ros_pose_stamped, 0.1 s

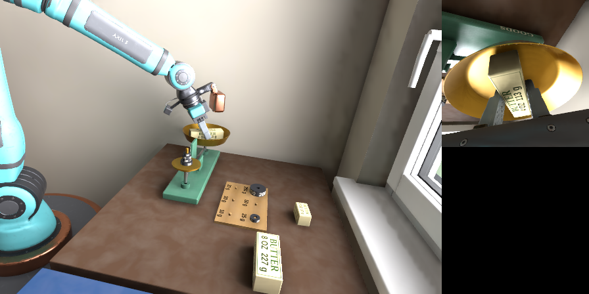R 465 432 103, 32 32 -89, -70 71 0, 32. Camera 887 -355 435, -38 84 -39, 89 45 9
pose: {position: {x: 0.4652, y: 0.4325, z: 0.1027}, orientation: {x: -0.368, y: 0.900, z: 0.088, w: 0.216}}
gripper: {position: 0.0319}

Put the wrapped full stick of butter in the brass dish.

pose: {position: {x: 0.4652, y: 0.4325, z: 0.1023}, orientation: {x: -0.368, y: 0.900, z: 0.087, w: 0.216}}
gripper: {position: 0.0459}
